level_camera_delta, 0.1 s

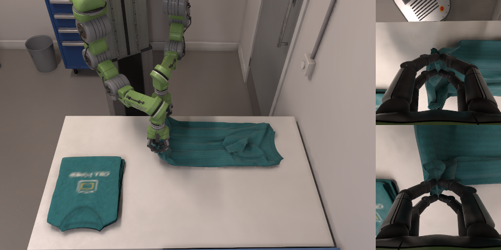R -95 1234 952, 0 100 0, 100 0 -1, 0, tips 18 -9 144, 18 7 144, -18 7 143, -18 -8 143. L -90 1233 1153, 0 100 0, 100 0 -1, 0, tips 19 9 145, 18 -5 143, -18 -8 144, -18 8 143. Base. Camera 1336, 2 75 66, 100 -3 0

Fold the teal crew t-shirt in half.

R503497499500500500500t500529481i500461470m500461470r500539471 L504497500500500500500t500470480i500537471m500540470r500460470 B500500500
